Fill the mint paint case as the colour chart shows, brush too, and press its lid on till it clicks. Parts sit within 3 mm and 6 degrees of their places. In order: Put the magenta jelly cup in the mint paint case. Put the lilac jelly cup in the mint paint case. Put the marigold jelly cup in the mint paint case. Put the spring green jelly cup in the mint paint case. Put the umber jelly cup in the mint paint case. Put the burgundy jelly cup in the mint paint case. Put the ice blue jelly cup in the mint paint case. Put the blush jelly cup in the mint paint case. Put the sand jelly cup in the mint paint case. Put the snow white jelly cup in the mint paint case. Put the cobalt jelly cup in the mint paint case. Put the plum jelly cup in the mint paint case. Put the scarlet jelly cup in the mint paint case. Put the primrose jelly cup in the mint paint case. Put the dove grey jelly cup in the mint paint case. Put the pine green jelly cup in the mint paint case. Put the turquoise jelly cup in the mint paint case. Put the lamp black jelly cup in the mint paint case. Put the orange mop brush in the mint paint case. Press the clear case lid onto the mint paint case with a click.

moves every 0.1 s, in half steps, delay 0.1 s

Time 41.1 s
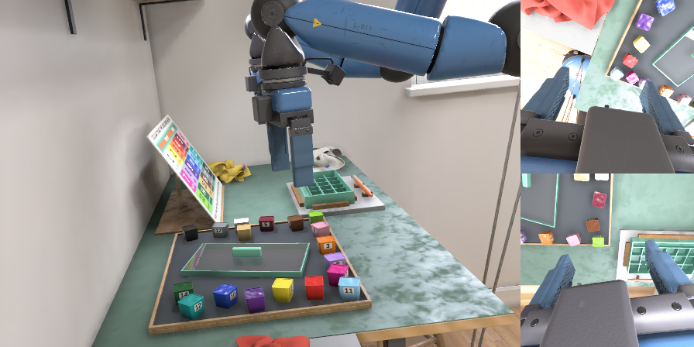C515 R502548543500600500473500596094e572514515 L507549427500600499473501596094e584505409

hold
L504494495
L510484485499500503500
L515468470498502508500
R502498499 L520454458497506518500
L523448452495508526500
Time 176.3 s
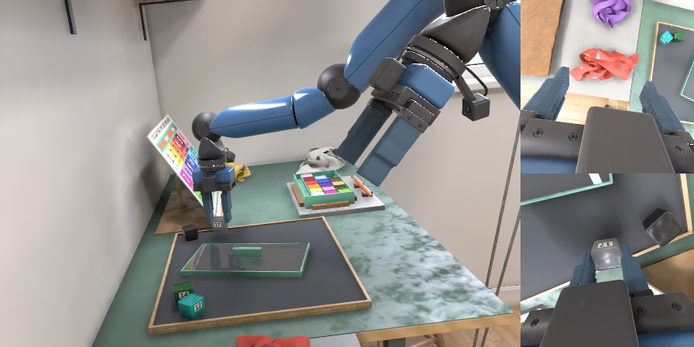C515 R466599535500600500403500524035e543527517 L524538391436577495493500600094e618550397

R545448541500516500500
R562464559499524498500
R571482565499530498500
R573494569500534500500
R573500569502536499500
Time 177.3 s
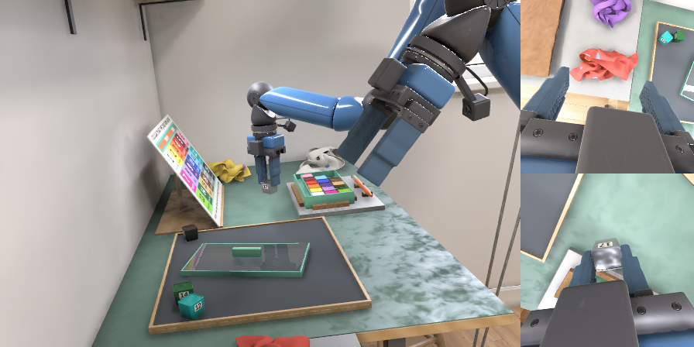C515 R502590569499600500432500573035e568541525 L525538391436577495493500600094e618550397

R572498567502536499500
R572500567501536497500
R572500567499534498500
R572500567500534500500
R572498567502536499500
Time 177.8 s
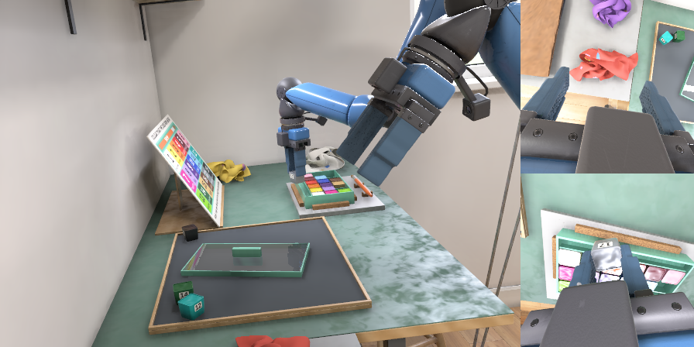C515 R522590588500600499461500592035e576542531 L525538391436577495493500600094e618550397

R572498567502536499500
R573500569500534500500
R572500567500532500500
R564502562502524499500
R556506553502516499500
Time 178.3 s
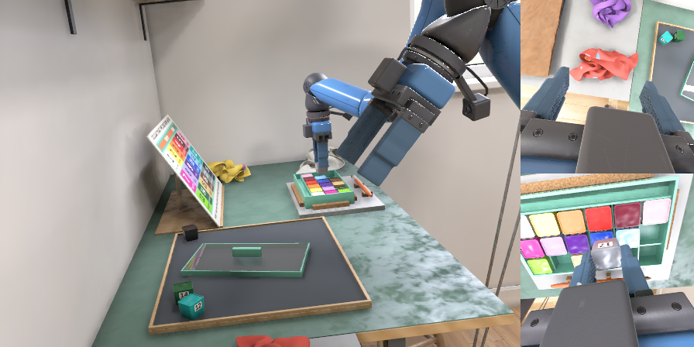C515 R541591607500600500490500600035e582541539 L525538391436577495493500600094e618550397

R537514536
R517518518500502500500
R507512505
hold
hold
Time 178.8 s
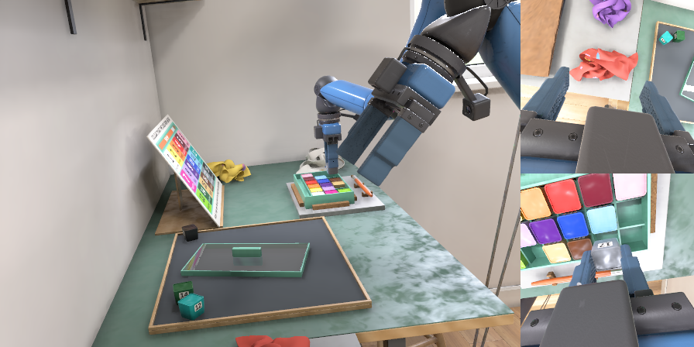C515 R547594612500600500494500600035e583540541 L525538391436577495493500600094e618550397

hold
R502510499
R502520499501500497500
R502528499
R500528500
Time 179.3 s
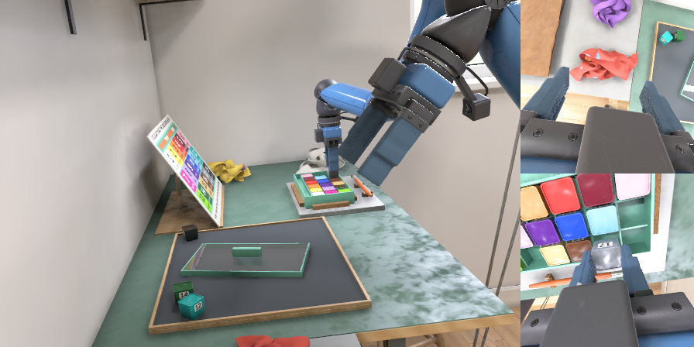C515 R547598612501600500494500600035e583540541 L525538391436577495493500600094e618550397

R500522500
R500514500500500500510
R501506502500500500506
hold
R502500499
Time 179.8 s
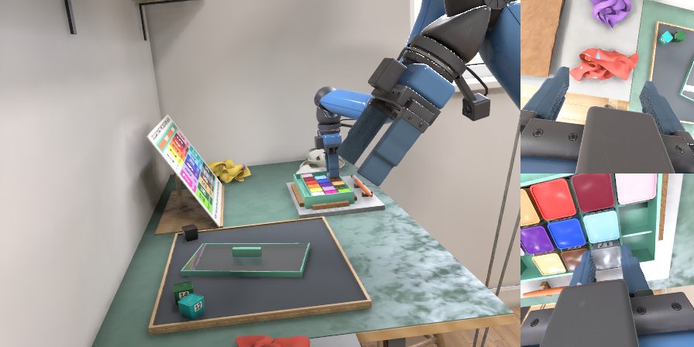C515 R547601612501600500494500600045e583540541 L525538391436577495493500600094e618550397

hold
hold
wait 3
R499480498
R496462493
R480456470501500502500
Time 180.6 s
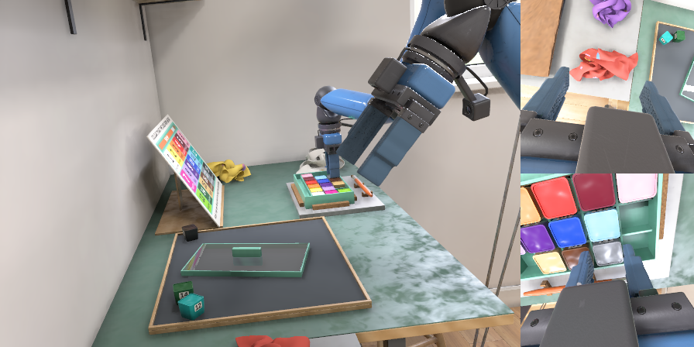C515 R547599612501600500494500600041e583540540 L525538391436577495493500600094e618550397

R464460442
R452472422499498503500
R445488409
R442498404499498503500
R442500404498498504500
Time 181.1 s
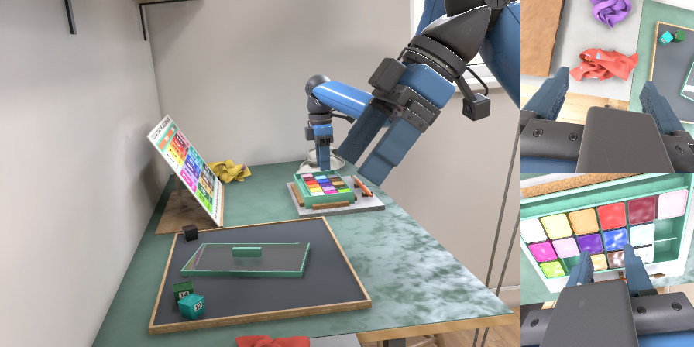C515 R535591593499600501493499600041e583545528 L525538391436577495493500600094e618550397

R442500404499498505500
R442500404499496505500
R444500403499496505500
R442500404
R442500404498498504500
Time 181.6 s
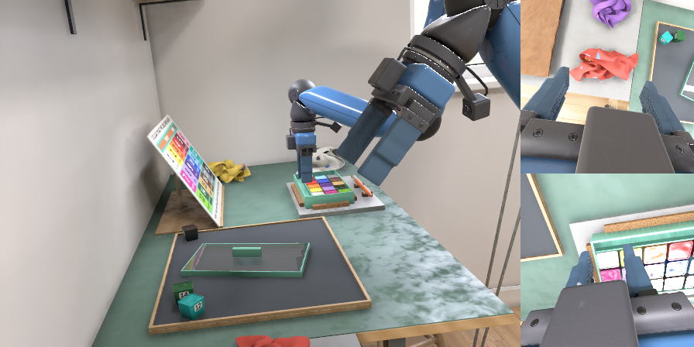C515 R519591566495600500490499600041e584548516 L525538391436577495493500600094e618550397

R440500405497496506500
R442500404499496505500
R442500404499498505500
R442500404499498505500
R443500406499496505500
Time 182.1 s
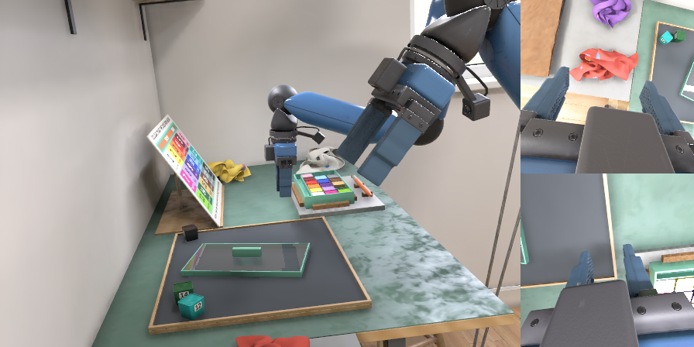C515 R503591539491600499488499599041e581548510 L525538391436577495493500600094e618550397

R440500405499496505500
R440498405498496504500
R440498405498496504500
R440500405497498506500
R442500404497498506500
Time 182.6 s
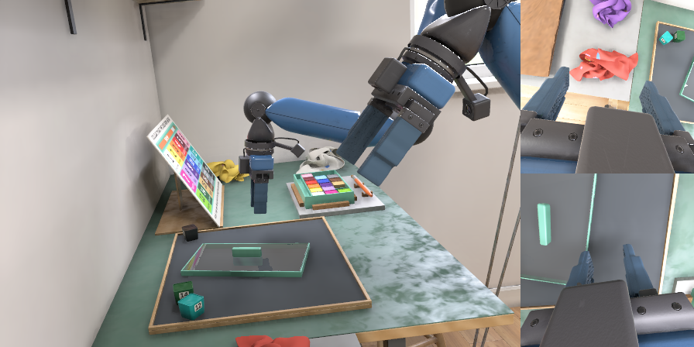C515 R487591512487599498484500599041e572546504 L525538391436577495493500600094e618550397

R442498404499496505500
R442498404499496505500
R440498405499498505500
R441498407499498505500
R441498407499496505500
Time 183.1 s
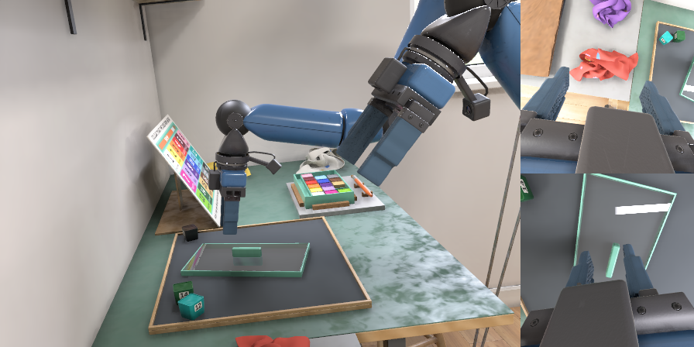C515 R471591486483598497482500598041e559539496 L525538391436577495493500600094e618550397

R442498404
R443500406498498504500
R448510415
R456520428499498503500
R472526456
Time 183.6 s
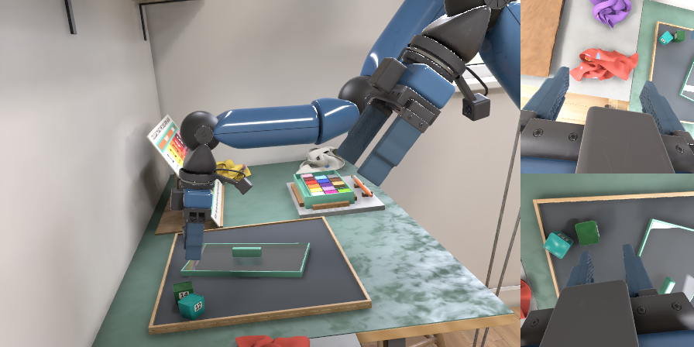C515 R456593460480598496480500598041e543526484 L525538391436577495493500600094e618550397

R487526482
R495516496
hold
hold
hold
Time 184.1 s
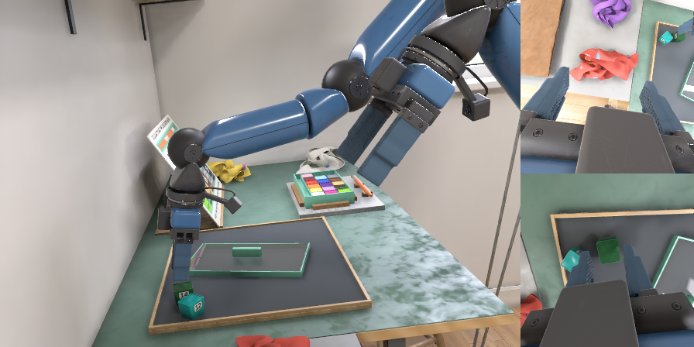C515 R453598456480598496479500598041e540522482 L525538391436577495493500600094e618550397

R501510502
R502520503
R502524503
R501526502
R501522502
